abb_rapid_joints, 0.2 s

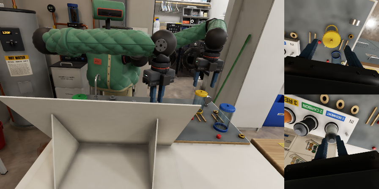R joints 103 -18 -86 69 -79 94 -137, 617 468 1050, 0 0 -100, -71 70 0, 25. L joints 43 123 -40 124 113 -83 25, 407 664 1068, 0 0 -100, -26 97 0, 74. Torso joints 558. Base. Camera 1135 521 1314, -88 -19 -43, -24 97 6
T_ROB_R: MoveAbsJ [103.0,-18.4,-86.2,69.0,-78.6,93.8,-137.0], vmax, fine, tool0;
T_ROB_R: g_MoveTo 24.5;
T_ROB_L: MoveAbsJ [43.3,122.8,-40.3,123.7,113.4,-83.2,25.1], vmax, fine, tool0;
T_ROB_L: g_MoveTo 73.7;
Set_torso [557.6];
Set_base [0.0,0.0,0.0];

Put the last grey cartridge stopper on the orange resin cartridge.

T_ROB_R: MoveAbsJ [103.8,-16.3,-85.2,72.8,-77.8,94.5,-135.8], vmax, fine, tool0;
T_ROB_L: MoveAbsJ [43.3,122.8,-40.3,123.8,113.4,-83.2,25.2], vmax, fine, tool0;
